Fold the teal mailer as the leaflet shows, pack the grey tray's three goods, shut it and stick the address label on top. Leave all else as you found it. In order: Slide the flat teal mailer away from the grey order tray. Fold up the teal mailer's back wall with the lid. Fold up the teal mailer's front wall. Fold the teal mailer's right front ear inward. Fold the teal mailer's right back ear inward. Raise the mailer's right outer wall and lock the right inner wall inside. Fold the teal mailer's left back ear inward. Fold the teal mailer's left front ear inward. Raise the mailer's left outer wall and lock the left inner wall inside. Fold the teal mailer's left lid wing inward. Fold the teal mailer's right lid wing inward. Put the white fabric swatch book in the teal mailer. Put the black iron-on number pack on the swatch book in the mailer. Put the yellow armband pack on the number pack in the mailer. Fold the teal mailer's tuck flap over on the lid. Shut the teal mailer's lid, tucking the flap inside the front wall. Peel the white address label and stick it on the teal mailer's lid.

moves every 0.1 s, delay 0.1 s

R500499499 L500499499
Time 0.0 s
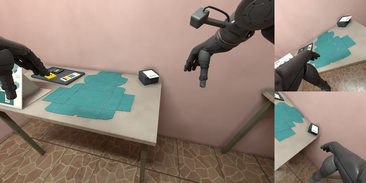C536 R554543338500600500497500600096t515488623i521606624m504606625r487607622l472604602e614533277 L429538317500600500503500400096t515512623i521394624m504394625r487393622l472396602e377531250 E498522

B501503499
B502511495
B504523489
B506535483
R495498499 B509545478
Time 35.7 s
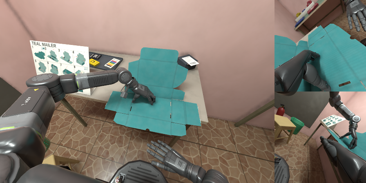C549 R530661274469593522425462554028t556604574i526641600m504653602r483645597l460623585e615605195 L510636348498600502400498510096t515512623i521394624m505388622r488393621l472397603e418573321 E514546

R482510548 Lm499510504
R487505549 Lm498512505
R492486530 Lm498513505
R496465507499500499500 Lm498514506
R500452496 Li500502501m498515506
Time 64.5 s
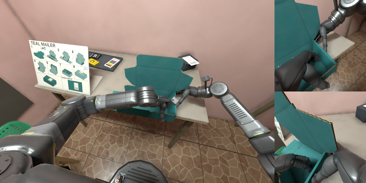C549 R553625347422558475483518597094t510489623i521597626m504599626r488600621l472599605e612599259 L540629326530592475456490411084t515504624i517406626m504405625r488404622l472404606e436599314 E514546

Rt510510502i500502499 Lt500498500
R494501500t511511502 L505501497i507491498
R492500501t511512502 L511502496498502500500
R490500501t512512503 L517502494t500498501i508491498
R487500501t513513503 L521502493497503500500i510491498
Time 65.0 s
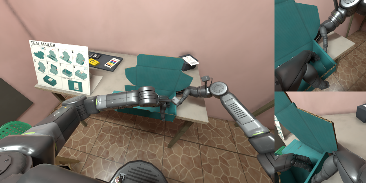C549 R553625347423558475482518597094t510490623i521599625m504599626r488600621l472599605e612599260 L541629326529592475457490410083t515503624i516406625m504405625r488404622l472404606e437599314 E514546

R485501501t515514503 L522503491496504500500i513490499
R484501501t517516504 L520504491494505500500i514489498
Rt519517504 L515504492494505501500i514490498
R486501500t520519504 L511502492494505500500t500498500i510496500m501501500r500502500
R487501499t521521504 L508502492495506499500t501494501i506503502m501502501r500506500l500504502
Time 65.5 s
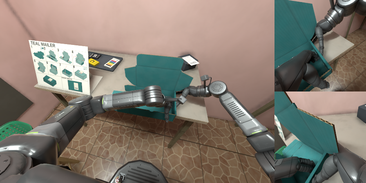C549 R552625348423558474481518596096t508488622i521599625m504599626r488600621l472599605e611599261 L545630325527592472459485410086t514504624i516403624m503404625r488404622l472404606e443599314 E514546

R491501498t523523504 L501500494497506498500t501490501i506506502m501503500
R495501498t524525504 L493499496500505497500t501491501i504506501r500503500
R499500499t524526504 L487498497502503497500t500495501i504504501m501501500r500499500l501500500
R503499502501503500500t520524503 L485498496503500496500t500502500i503500501m501497500r500493500l500495498
R507498506501500500500 L487499492503495496500t500508499i503497500m501495500r500491500l500493497
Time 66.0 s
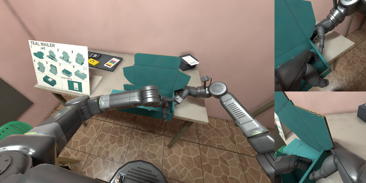C549 R552625347423558474481518597088t522497625i521601625m504599626r488600621l472599605e611599260 L541630324528592472458486410078t515498625i515404625m503406625r488409622l472407608e440599313 E514546

R512499508500497500500t508515501 L488498490503490496500i503497500r500492500
R527498503500495500500t505506500 L485491490502492497500i504498500r500495500e487502496
R540498494501494499500t495497500r500499500 L480481493t500502500i505499501r500499500
R536495483504491497500t487485499 L478468496i503500500
R520492475507488495500t484483498 L478459496501501500500i501501500m500499500
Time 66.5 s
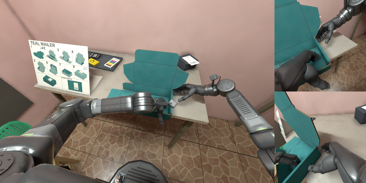C549 R563625347425558470475517595074t530511626i521599625m504599626r488600621l472599605e612597261 L535626321535591479467491406091t515506624i521400625m504401625r488400622l472401605e433601311 E514546

R505489469510486493500t488487498 L476455497502502501500
R498488468511485493500l500501500e516494481 L472459498503505502500t500501500i499499500m500498500r500499500l500499499
R496488469512485492500t497498499 L462473502505510503500
R496489474512484492500 L453488506508514503500t500502500i500498500m500498500r500498500l500498499
R498489481512484492500 L448496508510517504500e438477481
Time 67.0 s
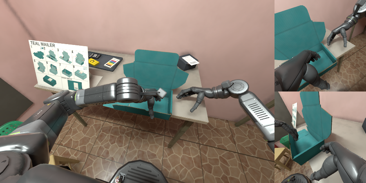C549 R566621333440572465455505589089t516495624i521599625m504599626r488599621l472599605e619594254 L521609321531593481459495409093t515507624i521400625m504400625r488399622l473403606e424592314 E514546

R500488487512484492500 L447497508511518504500t500502500i500498500m500498500r500498500l499496498e438473476
R501488491511485492500 L448497509511518504500r500498500
R502489493511485493500 L448497509510517504500t500502500i500498500m500498500r500497500l500498499
R502489494511485493500 L449497510510517504500m500498500r500498500
R503489494512484493500 L449496510511517504500t500502499i500498499m500497500r500498500l500497498
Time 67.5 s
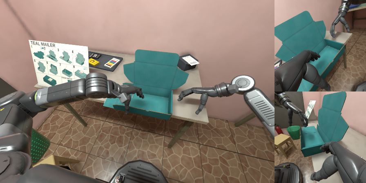C549 R568617328458585467434497575089t515495624i521599625m504599626r488599621l472599605e621591253 L496608326521597490435506424096t515510624i521396625m504397625r488396622l472399604e396580303 E514546

R503489495512484492500 L449496510511517504500i500499500m500498500
R502490495512484492500 L450496510511517504500t500502500i500498499m500498500r500498500l500498499
R500491496512485492500 L451495511511518504500i500497499
R498492496512485492500 L455496510510516504500
R496493497512485492500 L470496507507510503500
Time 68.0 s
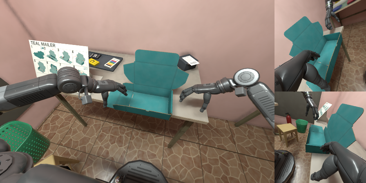C549 R569613327477595477417493555089t515495624i521599625m504599626r488599621l472599605e622588255 L472607332514599503416513447096t515512623i521394624m504394625r488393622l472397603e377564284 E514546

R494494499512484492500
R490496502512484493500
R486498504511485493500
R484498505512485493500
R484498504511486493500
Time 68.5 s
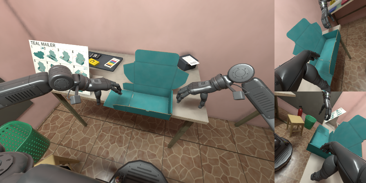C549 R566611328494599492405497531089t515495624i521599625m504599626r488599621l472599605e621587259 L467606334512599507413514453096t515512623i521394624m504394625r488393622l472396602e374559278 E514546

R490499502507491495500
R496499500503496498500
hold
hold
hold
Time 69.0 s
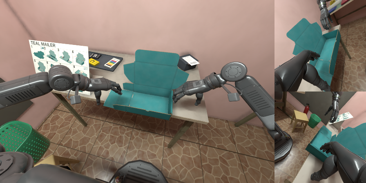C549 R562611329500600500402500520089t515495624i521599625m504599626r488599621l472599605e619587262 L467606334512599507413514453096t515513623i521394624m504394625r488393622l472396602e374559279 E514546

hold
L501500499500501500500
R502500499 L502500498
hold
hold
hold
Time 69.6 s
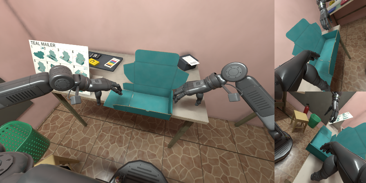C549 R563611329500600500402500520089t515495624i521599625m504599626r488599621l472599605e619587262 L467607333512599507413514453096t515513623i521394624m504394625r488393622l472396602e374559279 E514546

Lt501499500i500499500
Lt515489503i501493497m500496500r500499500
Lt547462497i503480489m500482496r499491497l499498499
Lt559433480i504469480m500472492r497479490l495492494
Lt540413460i505468475m500465484r496472484l491486488
Lt499418454i503479481m500475486r496477484l490485486
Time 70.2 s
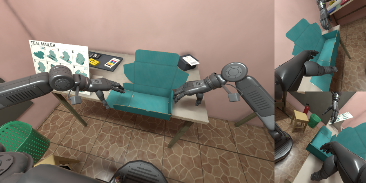C549 R563611329500600500402500520089t515495624i521599625m504599626r488599621l472599605e619587262 L468607333512599507413514453079t571465615i524372612m504371620r486378616l469392600e374559279 E514546

Lm500485489r498487490l493489489
Lt482479489i501496495m500494494r499494495
Lt493498502i501501501m500509507r500500501
Lt493507510i502512510m500559520r501527516l500509506
Lt487514515i503518514m501601493r505581510l506548514
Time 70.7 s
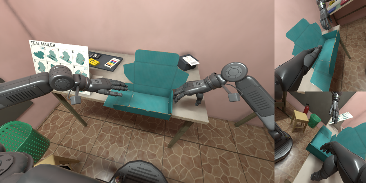C549 R563611329500600500402500520089t515495624i521599625m504599626r488599621l472599605e619587262 L468607333512599507413514453027t560401578i526362603m504357612r483361604l462382591e374559279 E514546

Lt478518514i503520513m501593451r507599469l515577489
Lt479513509i502514507m501550439r506571442l515567458
Lt486508503l514532452
Lt493504501i500502500l506504474
Lt499503500i500499499m500499496l500500492
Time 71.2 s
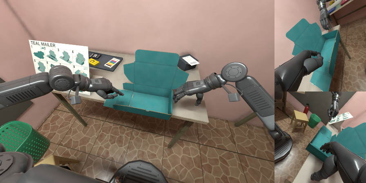C549 R563611329500600500402500520089t515495624i521599625m504599626r488599621l472599605e619587262 L467607333512599507413514453000t534419595i529390623m505461566r491464564l478463561e374559279 E514546

R499501500 Lt500502500i500500499r499498496l500499495
R495511504500501500500 Li500497498r500500498
R491520506500502500500 Li500497498r500499497
R493521505500502500500 Ll500500499
R499516502
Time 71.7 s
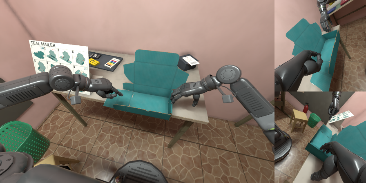C549 R560616331500600500402500522089t515495624i521599625m504599626r488599621l472599605e618588263 L467607333512599507413514453000t533422595i528394624m505460564r490463559l478463555e374559279 E514546

R503514499
R505517499
R505521499
R504521499
R503512499i500499500m498499503
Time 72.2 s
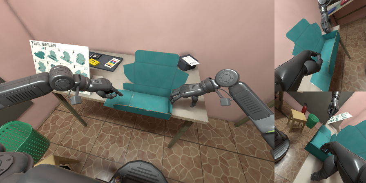C549 R561618332496600503403495522090t515495624i521600625m505600623r488599621l472599605e617591262 L468607334512599507413514453000t533422595i528394624m505460564r490463559l478463554e374560280 E514546

R501502500i500498501m498499504
R499493500
R493486502i500498501m498498504
R476484506499502497500
R458485509499502498500m500499499e482494527 L500498499
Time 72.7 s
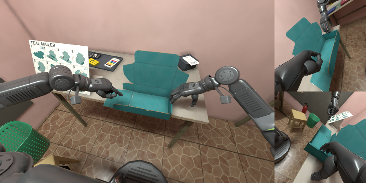C549 R559615331498600500403498522088t515495624i521598626m503599627r488599621l472599605e617590262 L467607333512599507413514453000t533422595i528394624m505460564r490463559l478463554e374559279 E514546

R446489510498503499500i500501499m501500498
R444491510497502500500
R444496507494502502500
R445501503491501503500
R447507500490501503500
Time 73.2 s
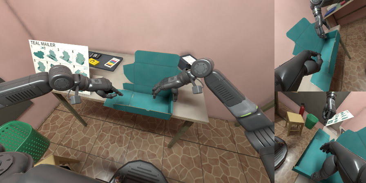C549 R534611336498600494403500526088t515495624i521599625m504598626r488599621l472599605e605588276 L467606333512599507413514453000t533422595i528394624m505460564r490463559l478463554e374559279 E514546

R454513498491501503500
R470528494494500502500 L501499499
R484541489497500501500 L499500503500501500500
R494546483 L490504517500506500500
R496538480 L480508533500511500500
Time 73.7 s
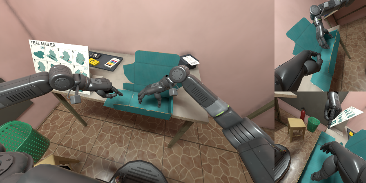C549 R518623333496598483404500526089t515495624i521599625m504598626r488599621l472599605e593593282 L467607334512599506412514454000t533422595i528394624m505460564r490463559l478463554e375559279 E514546

R496522479500501500500 L473512543500513500500
R495509480500502500500 L472513546500514500500
R495501480 L475513545500514500500
R497499484501502500500 L479513546501513501500
R507498502503503500500 L487515547501510501500e526520533
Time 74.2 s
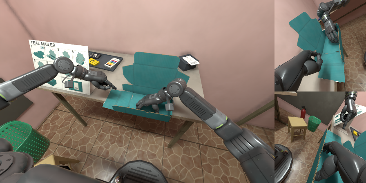C549 R515631324495598483404500528088t515495624i521599625m504598626r488599621l472599605e595600275 L455613354514599503405514474000t533422595i528394624m505460564r490463559l478463554e379566285 E514546

R518498523507505499500i500499501 L495518548501507502500e531518536
R528498537512507498500 L502520546500504503500
R530501537514508497500 L509521543500503503500
R523507523510505496500 L520520531500503501500
R512512509504502497500 L531520519501504499500
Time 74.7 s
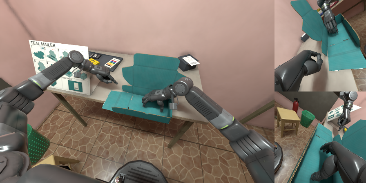C549 R525632336497600498407498537088t515495624i521598626m504598626r488599621l472599605e598599273 L455622376512599501402512483000t533422595i528394624m505460564r490463559l478463554e394575302 E514546

R505513499500500496500 L541520507501505498500
R503511497499500496500 L542518501502505497500
R504510496498500495500 L530511498
R505513496497500495500 L514504499
Ri500500499
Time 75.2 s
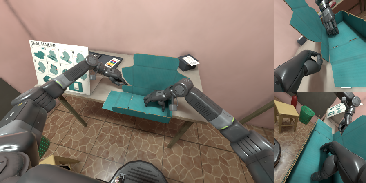C549 R527635338501600500407501538089t515495624i521599626m504600624r488599621l472599605e598600273 L470630379515599502402515490000t533422595i528394624m505460564r490463559l478463554e406582310 E514546

R504513497
hold
Rm500496503
hold
Ri500498501
Rm500495504
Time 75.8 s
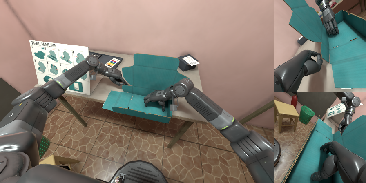C549 R527635338501600501407501538090t515495624i521599625m504601624r488599621l472599605e599600273 L471630379515599502402515490000t533422595i528394624m505460564r490463559l478463554e407582310 E514546

L501499501
Rm500494504
hold
Ri500501500
Ri500501500m499494503
Rm499493503
L497498499
L492497496500499500500
L487497489500497500500
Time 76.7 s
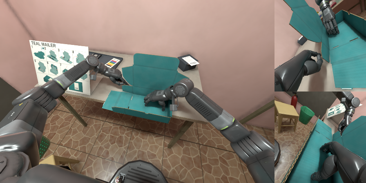C549 R527635338500600501407500538089t515495624i521599626m504600625r488599621l472599605e599600273 L471630380515599502402515490000t533422595i528394624m505460564r490463559l478463554e407582311 E514546

Rm500493503 L484498478500497500500e471494481
L487499468500493500500
Rm499492503 L494499460499489500500i501497498
L505500457499485500500i501496498
L514499458500484500500i501496497
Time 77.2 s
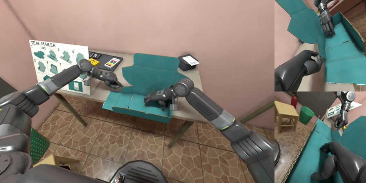C549 R527635338500600501407500538089t515495624i521599626m504599626r488599621l472599605e599600273 L465629369515599503403515481000t533422595i528394624m505460564r490463559l478463554e393579300 E514546

Rm500492502 L522498462499483502500i501496497
L527497467498482505500i502495496
L531495474496482507500i502495495
L533494482495482507500i502495495
Rm500492502 L533495489496482506500i502495495
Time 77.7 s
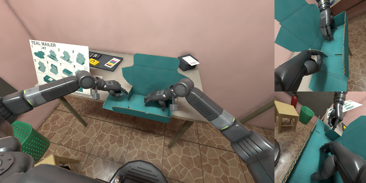C549 R527635338501600501407500538089t515495624i521599626m504599625r488599621l472599605e599600273 L474629352508600505411509455000t533422595i528392622m505460564r490463559l478463554e386575294 E514546

L532496495497481504500i501496496
L530497500498482503500i501497497
L528497504498483502500
Rm500491502 L523498506499484501500i500498500
L519499508499485501500i500499501
